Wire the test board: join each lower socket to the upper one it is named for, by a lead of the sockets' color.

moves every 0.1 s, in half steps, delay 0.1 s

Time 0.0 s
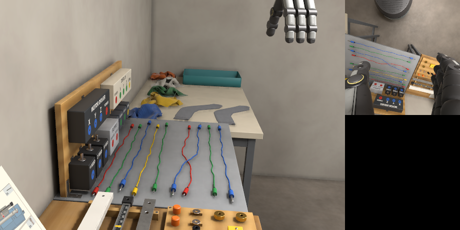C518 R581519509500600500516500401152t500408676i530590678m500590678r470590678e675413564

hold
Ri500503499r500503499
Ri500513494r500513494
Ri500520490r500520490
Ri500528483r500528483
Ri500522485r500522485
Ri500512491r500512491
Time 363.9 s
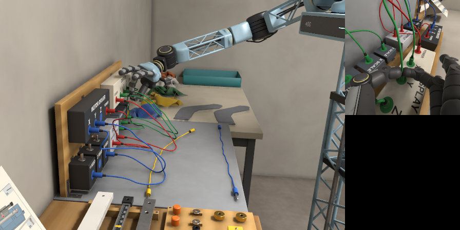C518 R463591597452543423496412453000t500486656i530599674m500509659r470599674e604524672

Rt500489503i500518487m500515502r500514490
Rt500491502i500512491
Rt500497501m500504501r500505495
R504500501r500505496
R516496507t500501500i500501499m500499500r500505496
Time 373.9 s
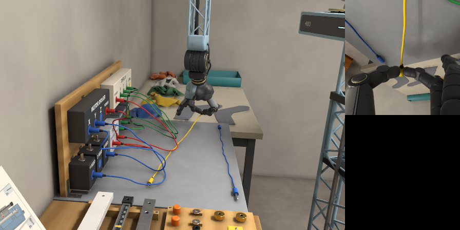C518 R538615623514588545410493543005t500483658i530599675m500511661r470594676e537439593

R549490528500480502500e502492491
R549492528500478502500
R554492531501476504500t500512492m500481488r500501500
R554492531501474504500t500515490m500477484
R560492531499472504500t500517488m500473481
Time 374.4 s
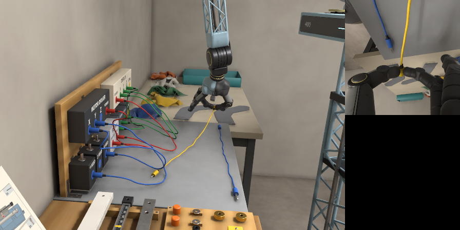C518 R552612631503588547403490524005t500483658i530599675m500511661r470594676e539436596

R570490537499468504500t500520486m500470477e543506615
R577488542499464506500t500522484m500467473e551510624
R579488542497462507500t500524483m500465471
R568490536497462507500
R550492532497462507500
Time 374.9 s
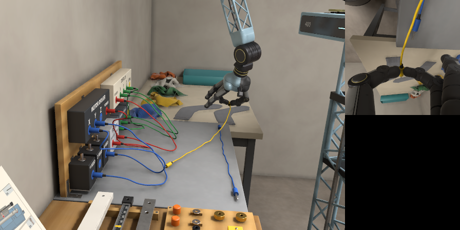C518 R570609641485588544401486494005t500483658i530599675m500511661r470595676e550437624

R526494525497464505500t500523482
R504496518497464505500
R475500508495462507500e534496542
R449502499494462508500
R427504494494464508500
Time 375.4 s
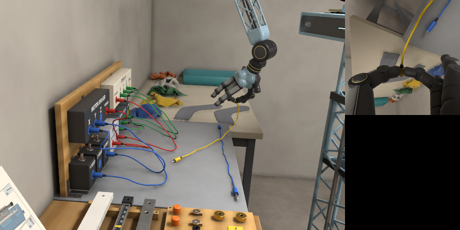C518 R574608646467588533410481462005t500483658i530599675m500511661r470595676e560439640

R409506486494464508500
R399506482494464508500
R400504484492462508500e512488510
R402504485491462506500e518490516
R402504485491464506500
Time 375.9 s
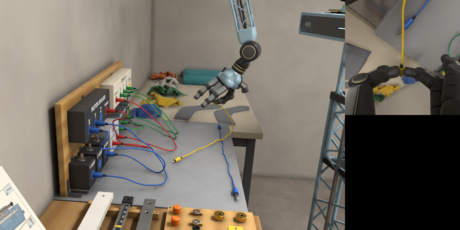C518 R551609642453587514429472435005t500483659i530599675m500511661r470595676e561436640

R402506483491464504500
R401506481489464505500
R402506483489464505500
R405508487489466505500
R413508489490472502500
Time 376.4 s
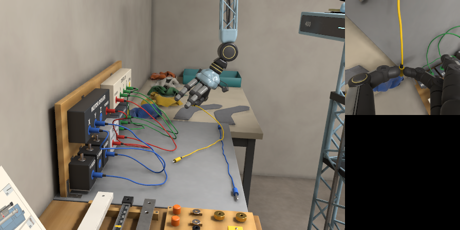C518 R525611637449586490455464418005t500483659i530599675m500511661r470595676e566436645

R427510494490478502500
R437510494490482502500
R442510497493484504500e523544538
R442510499495486503500e485532499
R441514495492486502500t500522483i500499500m500467474r500499500e451526464
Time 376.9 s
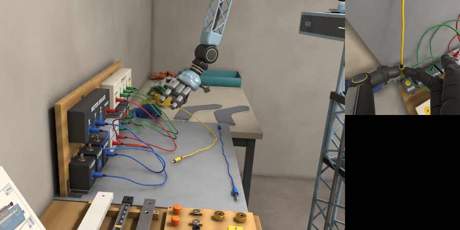C518 R506614635452584474473458413005t500483659i530599675m500511661r470595676e573446657

R437516494492484502500t500519486i500497501m500471479r500496501e438530451
R434520497492484500500t500516488i500494503m500475483r500493503e435540447
R432520499492486500500t500513491i500493503m500480488r500493503e433544441
R432520499492486500500t500512491i500496501m500482489r500498501
R434520497494486501500t500513491i500500499m500480488r500503499
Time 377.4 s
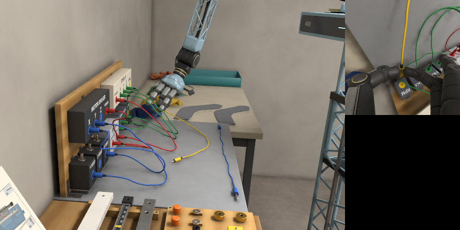C518 R488618634456581461486451414005t500483658i530593677m500511661r470589679e558455644

R442516499494488501500t500512492i500501499m500482489r500505498
R466510502t500513491i500502499m500480487
Rt500511492m500482489r500503499
R500498500r500502499
Ri500501500
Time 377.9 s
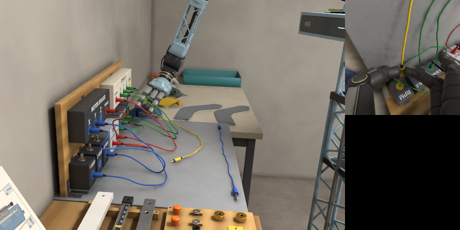C518 R477622634459579454493447415005t500483658i530593677m500511661r470593677e550465637

R500500500500500500500
R498498502
R490486512496498501500
R482478520494498501500
R475482518494498501500
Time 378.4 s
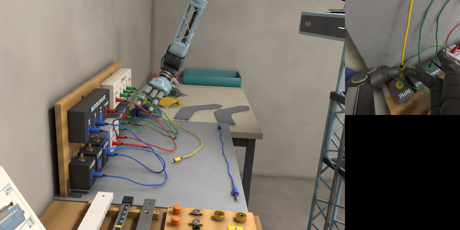C518 R476620635459578453494446416005t500483658i530594677m500511661r470594677e550465637

R469492507
R464498504
R466500502
R473504500
R482510494t500513493i500501499m500480487e498516498
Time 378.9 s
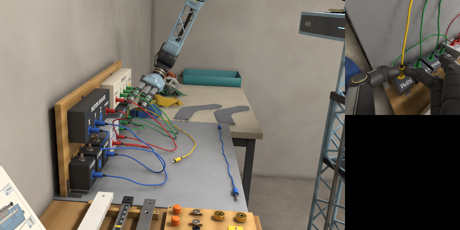C518 R468618637459577451495444417005t500483658i530594677m500511661r470594677e548468635

R492514490
R498514490
R501508494
hold
R500500500
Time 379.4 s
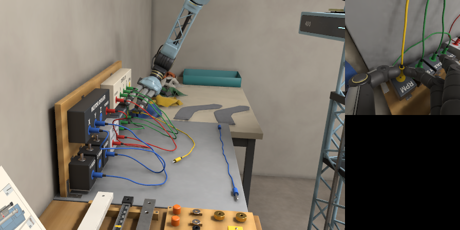C518 R465621635459577451495444417005t500483659i530595676m500511661r470594677e547472634

hold
hold
R494502499
R490504500
R487504499
R490502500
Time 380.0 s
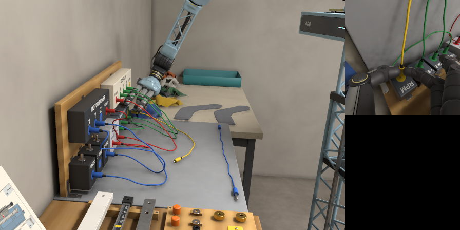C518 R464621635459577451495444417005t500483659i530595676m500511661r470594677e547473634

R494500499
hold
R498500500t500515490m500476484
Rt500518489m500473481
R498500500500502502500t500521486m500468476
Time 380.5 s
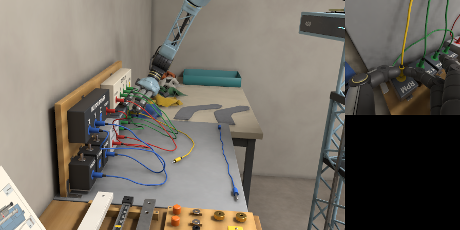C518 R463622635459577451495444417005t500483659i530595676m500511661r470594676e547474633

R496498501501506506500t500523484m500465472
R495496503500508510500t500525481m500462468
R491496504500506508500
R489496505501504506500t500526481
hold
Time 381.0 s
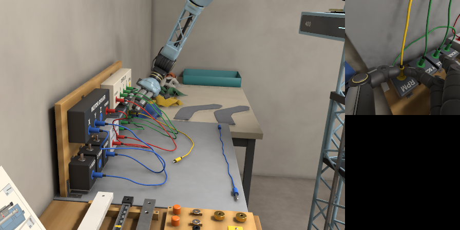C518 R462622636453574452495444417004t500483660i530595676m500511661r470594676e549473636

hold
hold
hold
Rt500527480m500462468
R498500500t500524483i500504499m500466473r500504498
R502498500t500512490i500516492m500483487r500516492
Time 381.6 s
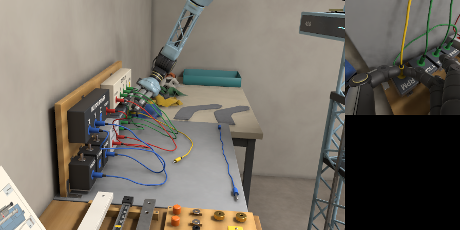C518 R462621636452574453495444417004t500483660i530595676m500511661r470594676e549473637

Rt500499496i500518490m500503497r500522487
R504500499t500494498i500519488m500509499r500524484
R514500497t500493499i500515489m500511499r500521484
R522500497498502502500t500494500i500512490m500509501r500516486
R517506492500508510500t500498500m500503500r500512488
